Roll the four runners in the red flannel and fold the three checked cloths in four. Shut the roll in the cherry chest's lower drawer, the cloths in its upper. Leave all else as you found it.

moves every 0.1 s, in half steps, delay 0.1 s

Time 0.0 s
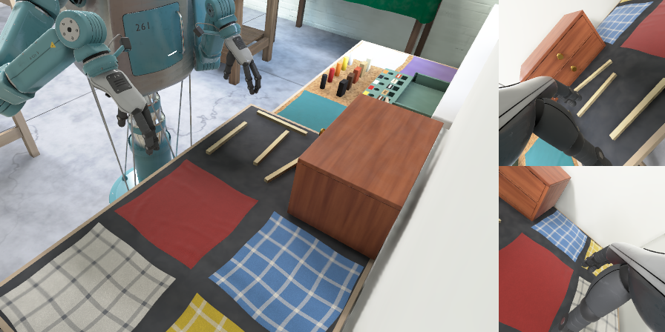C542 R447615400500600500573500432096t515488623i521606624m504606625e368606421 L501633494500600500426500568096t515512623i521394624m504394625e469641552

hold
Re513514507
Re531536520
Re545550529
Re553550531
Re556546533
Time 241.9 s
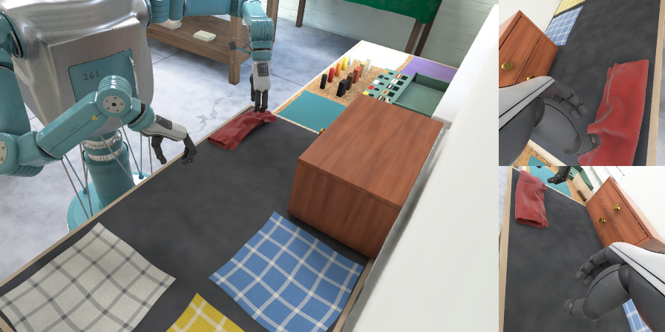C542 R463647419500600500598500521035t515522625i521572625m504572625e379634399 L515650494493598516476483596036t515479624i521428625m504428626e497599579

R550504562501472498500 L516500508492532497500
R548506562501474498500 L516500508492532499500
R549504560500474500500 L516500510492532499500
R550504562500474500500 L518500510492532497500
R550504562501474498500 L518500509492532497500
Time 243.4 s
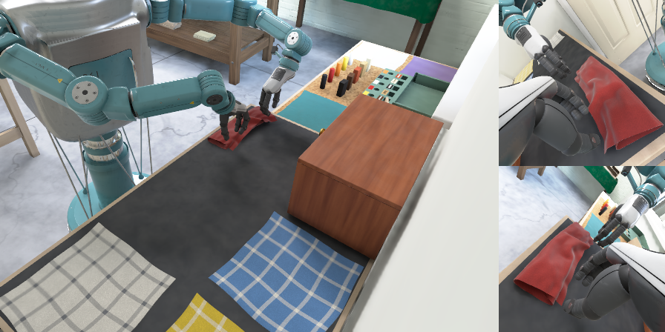C542 R498657462500600500562500578035t515522625i521572625m504572625e416613428 L528657499500600501560499580036t515479624i521428625m504428626e501603570

R511506512e511488529 L504506501500510500500
Re503496510
R500500500501500498500
L500500500500500500500
hold
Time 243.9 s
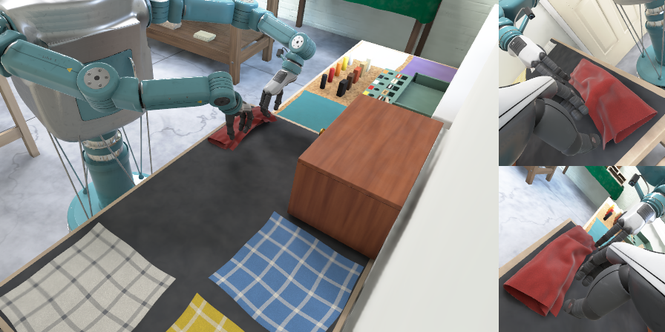C542 R501659465500600500558500582035t515522625i521572625m504572625e419610435 L528659499500600500567500574036t515479624i521428625m504428626e501604567

hold
R500504500 L500502500
R500508500 L500508500
R502514501 L499516497
R502522501e502498507 L499522497
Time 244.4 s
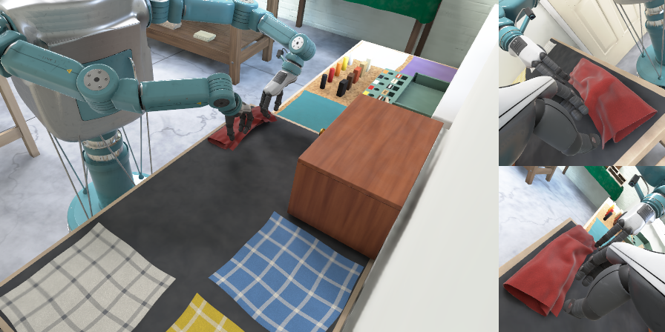C542 R501660465500600500558500582035t515522625i521572625m504572625e419610435 L528660499500600500567500574036t515479624i521428625m504428626e501605567

R500526500e502500507 L499526497
R501526498e501502509 L499526497
R500522500e503504510 L499522497
R501516498e502500507 L498516499
R500508500e503500503 L498508499
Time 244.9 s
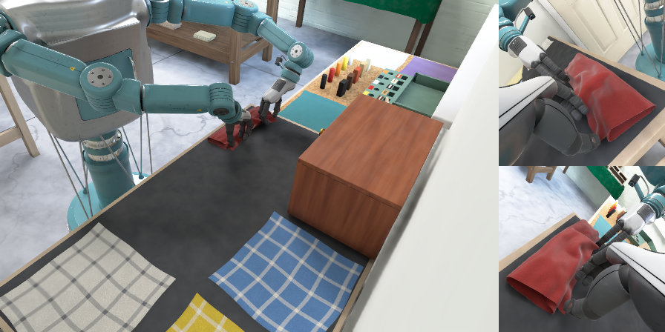C542 R501666465500600500558500582035t515522625i521572625m504572625e420611438 L528666499500600500567500574036t515479624i521428625m504428626e501607566

hold
hold
hold
R501502498 L500502500
R501506498 L500506500
R500510500 L500510500
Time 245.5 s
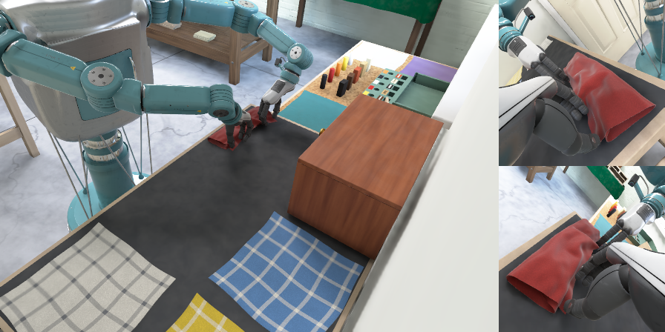C542 R501667465500600500558500582035t515522625i521572625m504572625e420611438 L528667499500600500567500574036t515479624i521428625m504428626e501607566

R499508502 L500508500
R499506502 L500508500
R500506500 L500508500
Li500499500
hold
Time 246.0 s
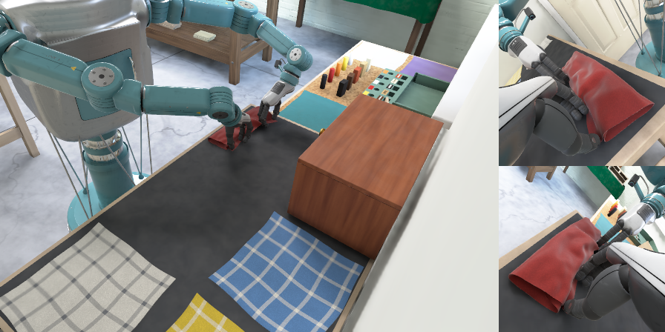C542 R501668465500600500558500582035t514522625i521572625m504572625e420611439 L528668499500600500567500574036t515479624i521428625m504428625e501608566

Rt501500499
hold
R500506500 Li500499501m499500500
hold
R501506498t501499500
hold
Rt501499501 Lt500499501m501500500
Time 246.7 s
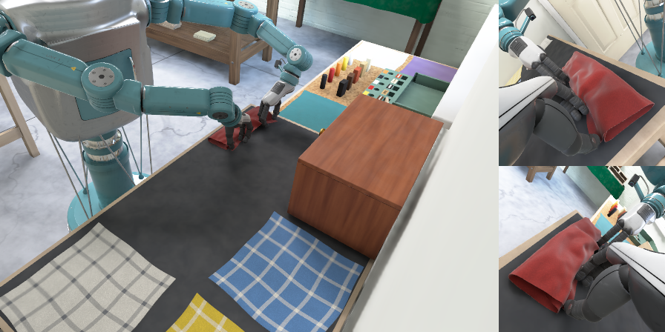C542 R501668465501600500558499582036t515521624i521572625m504572625e420611439 L528668498500600500567500574036t515479624i521429626m503428625e501608566

R500506500t500502501i500497500m500496500e503486497 Lt500496500i500504500m501504500
R501506503t500503500i500496500m500495500e503484497 L499508497t500495500i500506500m500505500
Rt500505500i500496500e501492498 L497508497t500494500i500506500m500505500
R501506504500500500500t500505500i500496500m500495500 L497508497t500495500i500506500m500505500
R501506504i500496500m500495500 L497508497t500495500i500506500m500505500
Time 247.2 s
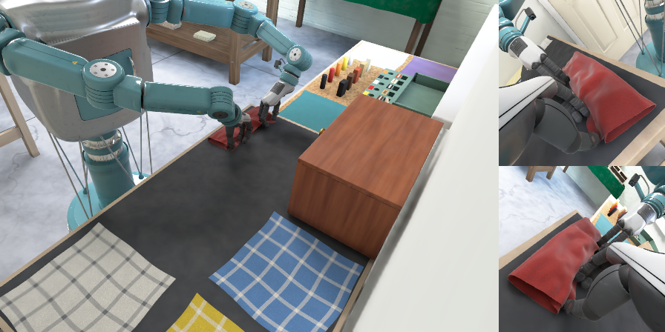C542 R501668466500600500558500582031t515522624i521569625m504568625e420609439 L527668498500600500567500574028t515476625i521433626m504432625e501608566

Rt501505500i500496500m500495500 L497508497t500494500i500507500m500505500
Rt501505500i500496500m500495500 L497508497t500494500i500507500m500505500
Rt501506500i500495500m500495500 Lt500494500i500507500m500505500
Rt501506500i500495500m500495500 Lt500493500i500507500m500505500
Rt500506500i500495500m500495500 Lt500493499i500507499m500505499
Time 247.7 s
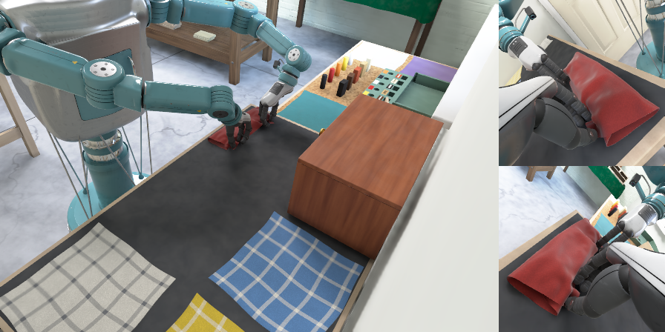C542 R501668466500600500558500582020t515527625i521562625m504560625e420609439 L527668497500600500567500574014t515470625i521442626m504440626e501608565

Rt500507499i500495500m500495500 Lt500492499i500508499m500506500
Rt500508499i500495500m500495500 Lt500492499i500506499m500505500
Ri500494500m500495500 Li500505499m500505500
Rt500505500i500494500m500495500 Lt500492499m500505500
R501504498t500504500i500493499m500495500 L498506499t500492499m500505500
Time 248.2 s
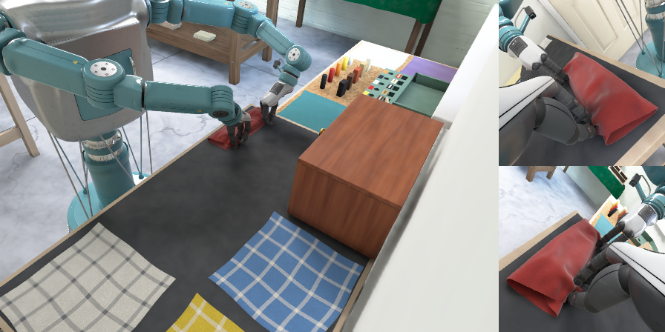C542 R502668467501600500558500582004t515535624i521556626m504552625e420609439 L527668497500600500567500574000t515465625i522450626m504448625e501608566

R501500498t500504500i500493498m500496500 L498502499t500491499i499502499
R503490499499500497500t500505500i500493498 L498492499498498499500t500490499
R504476499499500496500t500505500 L499480497494494498500t501493499
R504468501499500496500t501507500 L498470499494494498500t502481493i498514495m501506497
R505468504499500496500i499497499 L498466499494494498500t504468484i497523489m501511494
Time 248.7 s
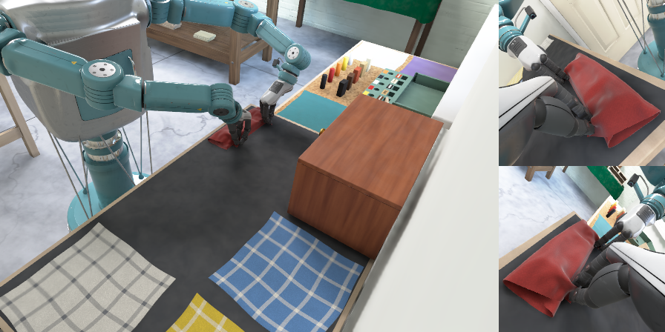C542 R502666466502600500558499582000t514538625i522551626m504547626e420608437 L527666497501600499566501575000t514460626i522447626m504452626e501607567

R505468504500500494500t502515495i498490497m501496498 L498468499494494498500t506460476i496530484m501514491
R506468502500500494500t504528487i497481491m501491495 L499468497494494498500t506460477m501512492
R504472499499500496500t506539478i496472485m501487492 L497472497496494499500i496527485
R504480501t506540477i496472484 L498480499
R501490503501500498500t507537479i495473485 L500490500498498499500
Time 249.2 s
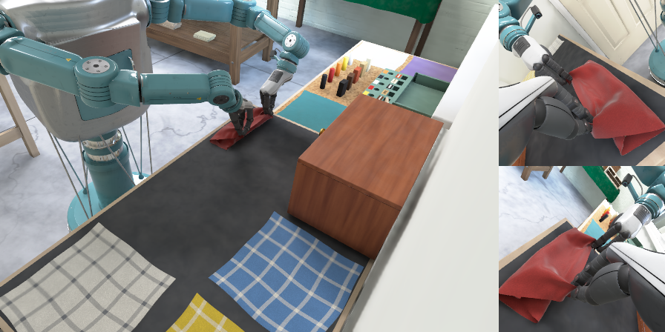C542 R504657467507600499558497582000t513543624i522550626m503545625e420604433 L526657496503600494561503579000t513456624i522449626m504455624e500604572

Lm502511493
R501500498m501488492
hold
Lt507465480
Rt507535479
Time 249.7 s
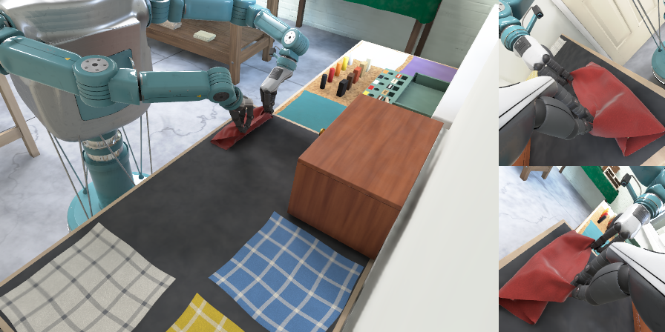C542 R504656467508600499558496582000t513544624i522550626m504545625e420603432 L526656496504600493561503579000t513455623i522449626m504455625e499604573

hold
hold
hold
hold
hold
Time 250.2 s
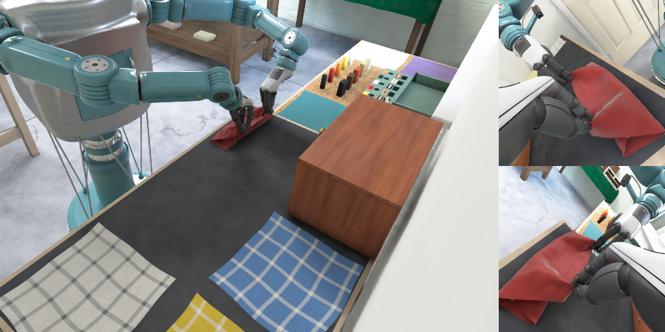C542 R504656467508600499557496582000t513544624i522550626m504545624e420603432 L526656496504600493561503579000t513454623i522449626m504454625e499604573

hold
hold
hold
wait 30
R498492499 L499492502498500499500
R497482497499500497500 L501482504496500499500
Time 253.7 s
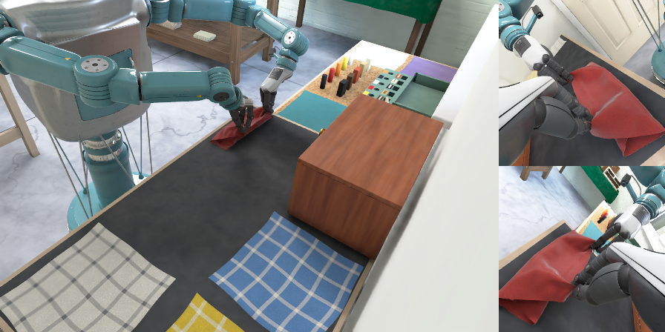C542 R504656467508600499557496582000t513544624i522550626m504545624e420603432 L526656496504600493561503579000t513454623i522449626m504454625e499604573

R496468494498500493500 L502468507494498498500
R494458492499500491500 L504458508492498497500
R494452492500500489500 L503452510491498495500
R494450492500498489500t507535480 L503450510491498495500
R494452492497498490500 L504452512491498495500
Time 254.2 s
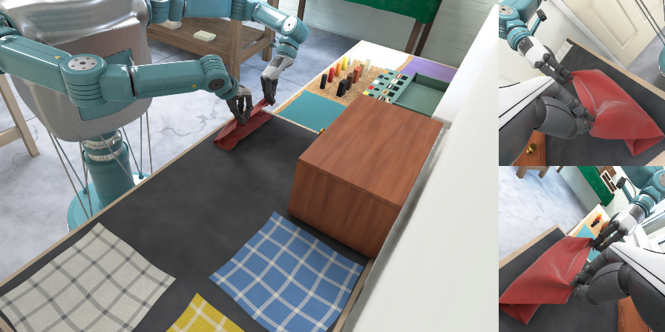C542 R503646466515599498557493582000t513545624i522550626m504545624e417599425 L527646498507599487560506580000t513454623i522449626m504454625e498601577

R495452490497500490500e488468474 L503452510491498495500
R496454492499500491500e487470476 L504454508491498495500
R496456492499500491500e486474478 L503456503491500495500
R498458495497498490500 L505458504491500495500
R498458493497498490500 L503458503491502495500
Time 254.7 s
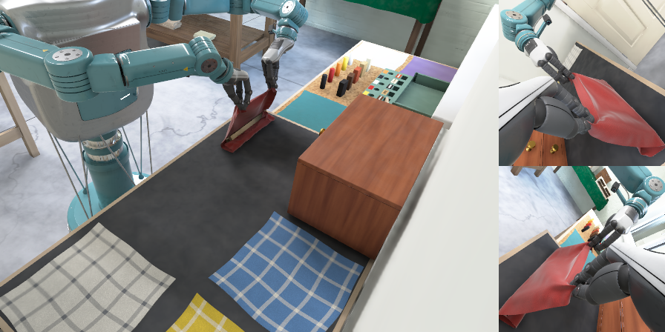C542 R503633465524597497556489582000t513545623i523551626m504545624e414592418 L527634499512597478560511580000t513453623i523448626m503454625e496598581

R498458495497500490500 L501458504491502495500
R498458495497500490500 L502458505491500495500
R498458495498498489500 L503458503492500493500
R499458496497498490500 L503458503494500494500
R500458494497500490500 L503458503494500494500
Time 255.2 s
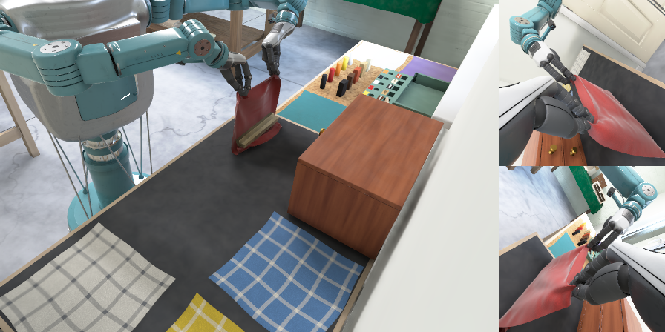C542 R503622464534594495553485583000t513545623i523551626m504545625e412587415 L527622499516594470561514578000t513453623i523448626m503454625e495596583

R498458493497500490500e490472492 L501456503491502495500e497486508
R498458495495498490500 L502458501491502495500
R498456495495498490500 L504458501492500493500
R499458496496500492500 L504458501492500493500
R500458494496500492500e489472496 L502458501492502493500
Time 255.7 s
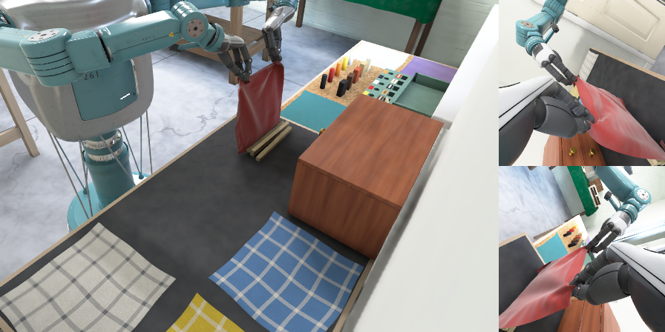C542 R503610464543590493551483584000t513546623i523551626m504545625e409581413 L527611498521590463563517576000t513452623i523448626m503454625e494593584

R499458496497498490500e491472497 L501458503494502494500
R498462495497498490500 L501460503494500494500
R499470496 L504470501495500496500
R499480496497500497500 L504482501497500497500
L504492501
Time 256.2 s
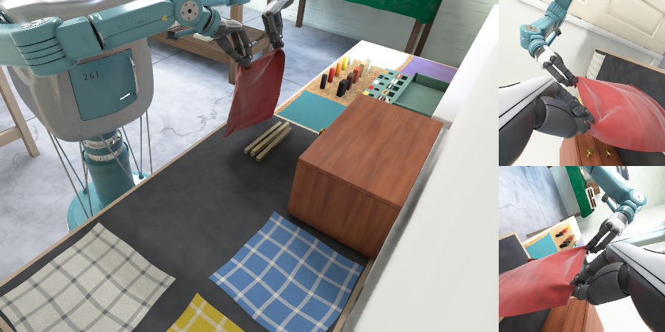C542 R503600463549587492549481585000t513546623i523551626m504545625e408575413 L527601498525587457565518574000t513452623i523448626m503454625e494592584

hold
hold
hold
hold
hold
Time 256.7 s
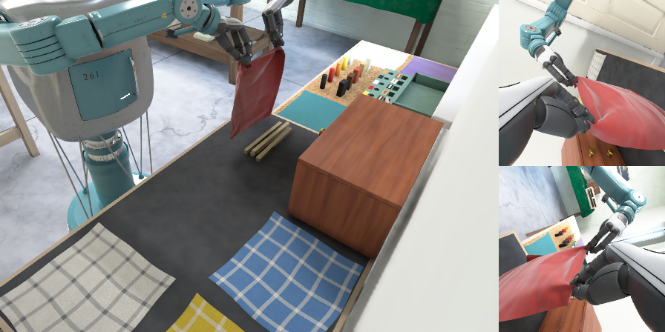C542 R503600463550586491548481585000t513546623i523551626m504545625e407574413 L528600498525586457565518574000t513452623i523448626m503454625e494592584

hold
hold
hold
hold
hold
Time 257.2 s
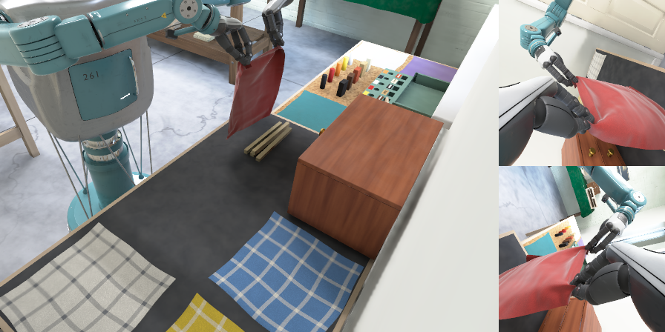C542 R503600463550586491548481585000t513546623i523551626m504545625e407574413 L528600498525586457565518574000t513452623i523448626m503454625e494592584

hold
hold
hold
hold
hold
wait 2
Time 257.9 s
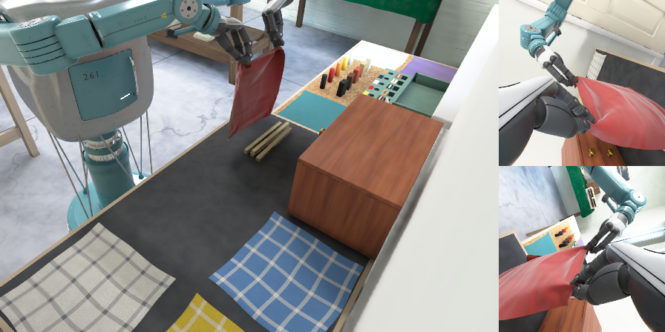C542 R503600463550586491548481585000t513546623i523551626m504545625e407574413 L528600498525586457565518574000t513452623i523448626m503454625e494592584

hold
hold
hold
hold
hold
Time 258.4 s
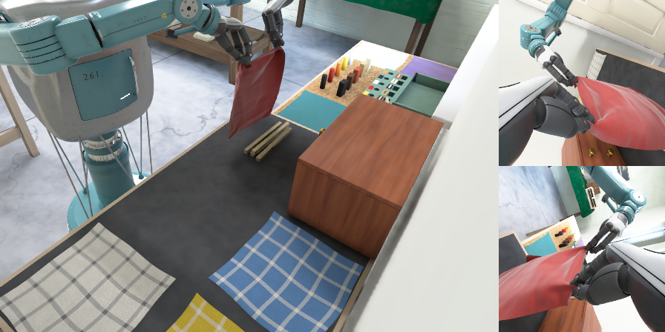C542 R503600463550586491548481585000t513546623i523551626m504545625e407574413 L528600498525586457565518574000t513452623i523448626m503454625e494592584

hold
hold
hold
hold
hold
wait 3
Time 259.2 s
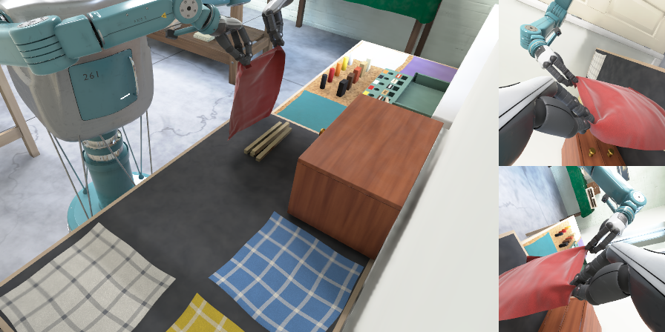C542 R503600463550586491548481585000t513546623i523551626m504545625e407574413 L528600498525586457565518574000t513452623i523448626m503454625e494592584

hold
hold
hold
hold
hold
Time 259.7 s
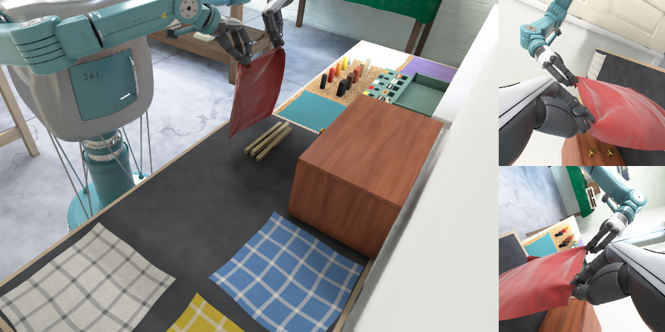C542 R503600463550586491548481585000t513546623i523551626m504545625e407574413 L528600498525586457565518574000t513451622i523447626m503454625e494592584

hold
hold
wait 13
R489500490 L490500492
R474500478501500503500 L474500482501500503500
R451500459503500503500 L451500464503500503500
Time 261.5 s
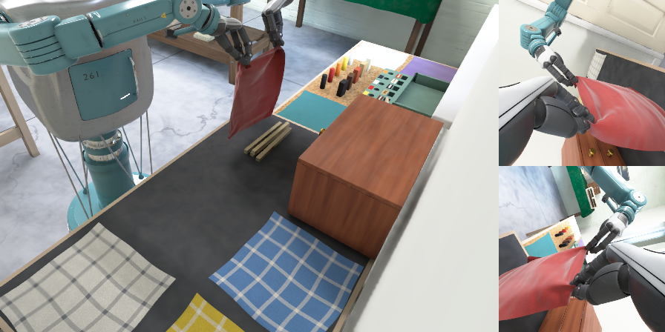C542 R502600463550586491548481586000t513546623i523551626m504545625e407574412 L527600497525586457565518574000t513451622i523447626m503454625e494592584

R434500447504500506500e445496440 L434500451504500506500
R422500438504500508500 L423498443504500506500
R419500440504500508500 L419498440504500506500
R418500439504500508500 L419500440504500506500
R418500437504500508500 L418500439504500508500e518488462
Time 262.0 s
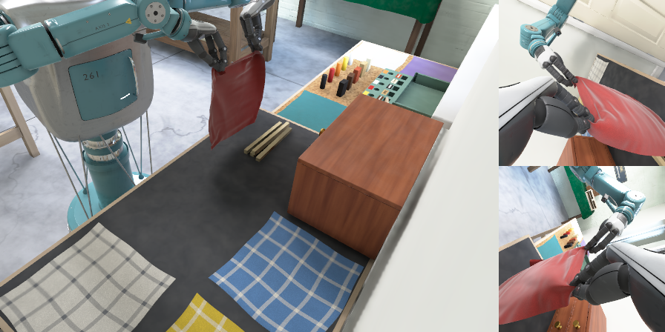C542 R485599450546588494549480585000t513546623i523551626m504545625e392575397 L509600485522589459564519575000t513452622i523448626m503454625e497592580

R417502441505500510500 L414500442506500508500
R413502446506500513500 L412500448507500509500
R412504450505500515500e423510466 L411504452509500510500
R410504453505500515500e419506471 L410504453511500512500
R407504457507500515500 L407504457511498512500
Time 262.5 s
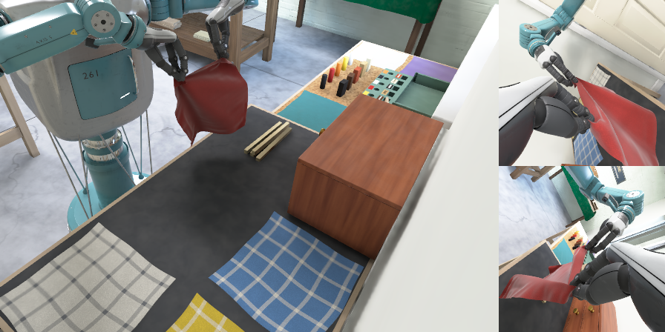C542 R462600436539592498551480584000t513546623i523551626m504545625e372578386 L487600471515592465562518576000t513451622i523448626m503454625e502590568

R407504457507500517500 L409504457511498512500e513478433
R411508458507500517500 L411508458511500512500e509474431
R420514461507500515500 L420514463511500512500e506482430
R443530469506500513500 L442530473509500510500e505500451
R468546478505500510500 L467546480506500506500
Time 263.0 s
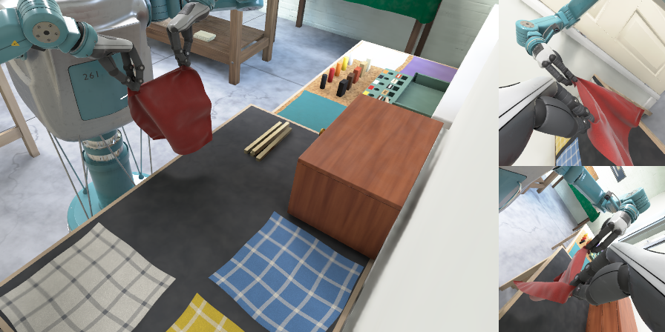C542 R439602426527596503554482582000t513546623i523551626m504545625e351582381 L463602460506597474560517578000t513451622i523448626m503454625e505585550

R488558485504500508500 L489558488502500505500
R502564488 L502564488503500503500
R517562483497500503500 L516564484503500499500
R530556476496500501500 L529558478501500496500
R540552472494500500500e528514499 L539554474500498494500
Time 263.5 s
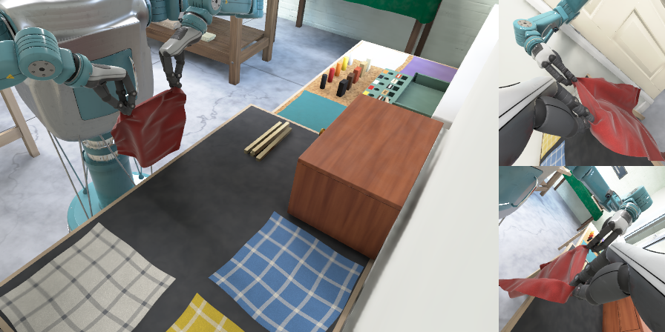C542 R436616422522597505555483582000t513546623i523551626m504545625e347589380 L460616456502597478559516579000t513451622i523447626m503454625e506591546

R543552469492502499500e530512500 L542552470501498492500
R546550467492502497500e529514502 L545552469501498492500e500514487
R545550469492502497500 L546550467501500492500
R545550469491500497500 L545550469499500491500
R546550467491500497500 L545552469499498491500
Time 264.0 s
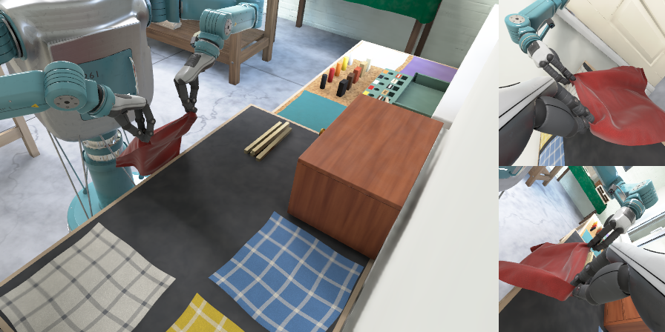C542 R446629414523597500555487582000t513546623i523551626m504545625e355593380 L471629448508597478559513579000t513451622i523447626m503454625e506596543

R545550469492502497500 L545552469501498492500
R543550469492502497500 L545550469501498492500
R543550469491502497500 L544550471499498491500
R543550469491502497500 L544550471500498489500
R543548469491502497500 L542550470501498490500
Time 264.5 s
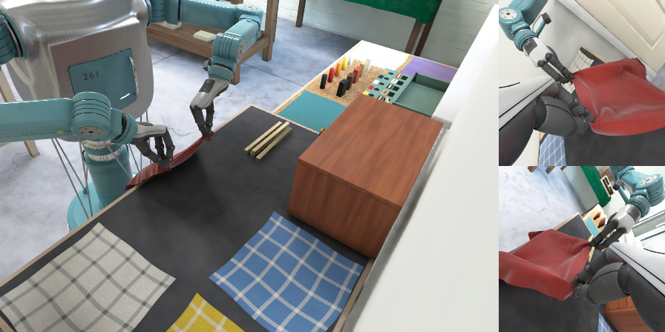C542 R458642406526596493556491583000t513546623i523551626m504545625e364599382 L482642440515596478559509580000t513450622i523447626m503454625e505602538

R542548470491502497500e536516511 L542550472501498492500
R542548470491502497500e536514513 L542548472499498491500
R542548470492502497500e537518515 L544548473499498491500
R540548470492502497500 L542548472501498492500
R540548470491502497500 L542550472501498490500e491514471
